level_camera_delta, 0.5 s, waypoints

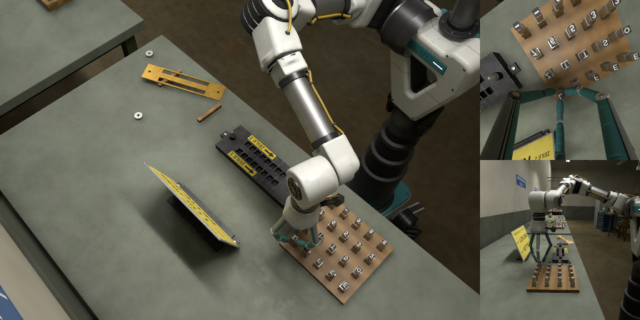R 137 1040 408, 0 100 0, -28 0 -96, 21, tips 0 -17 200, 15 8 200, -15 8 200. Base. Camera 1090, 0 85 52, 100 0 0

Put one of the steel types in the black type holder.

R500500500500500500479t500510497i489494497m511494497 B500499500
